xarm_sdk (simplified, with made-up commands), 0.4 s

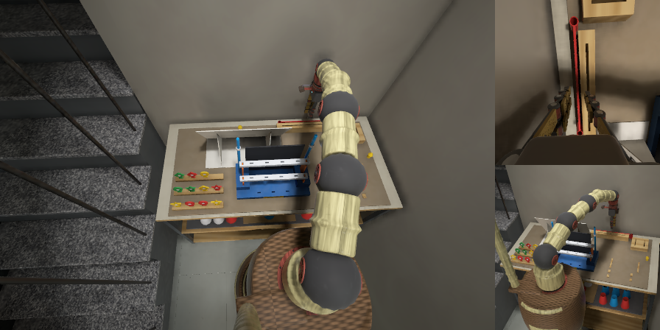R 819 -270 121, 0 0 -100, -99 10 0, 29. Base. Camera 48 181 1036, 47 -7 -88, -14 -99 0
arm.set_servo_cartesian([819.1, -269.7, 120.8, 179.8, 0.0, -95.8])
arm.set_gripper_position(184)
base.move(0.0, 0.0, 0.0)

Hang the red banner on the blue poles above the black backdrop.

arm.set_servo_cartesian([818.6, -269.9, 122.2, 179.8, 0.1, -95.8])
base.move(-5.2, -61.3, 0.1)
